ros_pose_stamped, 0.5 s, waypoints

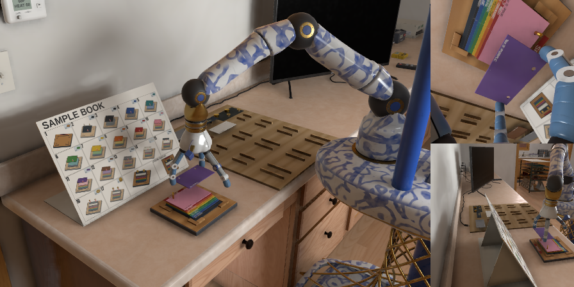R 422 434 845, 2 -1 -100, 100 2 2, 142, tips 0 -112 126, 61 31 149, -62 30 149. Base. Camera -312 1235 1492, 57 -69 -45, -77 -64 1
pose: {position: {x: 0.4215, y: 0.4340, z: 0.8446}, orientation: {x: 0.701, y: 0.713, z: 0.005, w: 0.012}}
gripper: {position: 0.1421}
thumb: {thumb_x: 0.0000, thumb_y: -0.1117, thumb_z: 0.1262}
index: {index_x: 0.0607, index_y: 0.0314, index_z: 0.1494}
middle: {middle_x: -0.0617, middle_y: 0.0300, middle_z: 0.1487}
base: {forward: 0.0000, left: 0.0000, turn_left: 0.000}

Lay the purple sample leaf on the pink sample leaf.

pose: {position: {x: 0.4054, y: 0.4743, z: 0.8292}, orientation: {x: 0.701, y: 0.713, z: 0.009, w: 0.011}}
gripper: {position: 0.1353}
thumb: {thumb_x: 0.0000, thumb_y: -0.1116, thumb_z: 0.1266}
index: {index_x: 0.0420, index_y: 0.0292, index_z: 0.1513}
middle: {middle_x: -0.0444, middle_y: 0.0267, middle_z: 0.1508}
